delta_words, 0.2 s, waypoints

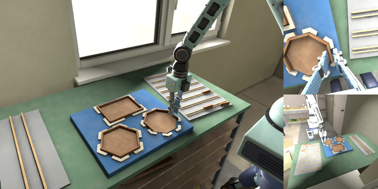R 169 557 726, 0 100 0, 80 0 59, 17. Base. Camera 620, 2 55 83, 100 -4 0

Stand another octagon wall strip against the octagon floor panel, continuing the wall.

R right 11 up 14 away 12 ccw 4 B500500500
